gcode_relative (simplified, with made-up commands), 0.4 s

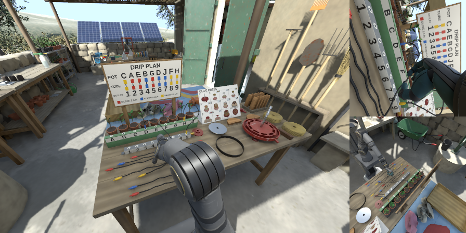R 547 3 960, 41 -46 -79, 91 21 35, 12, tips 14 22 91, 15 57 91, 5 37 62. Base. Head -20 34. Camera 23 129 1512, 78 -28 -57, -34 -94 0

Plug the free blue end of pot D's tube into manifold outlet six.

G91 G1 X-35.8 Y-42.0 Z-16.4 A14.3 B3.9 C-16.3 S11.8
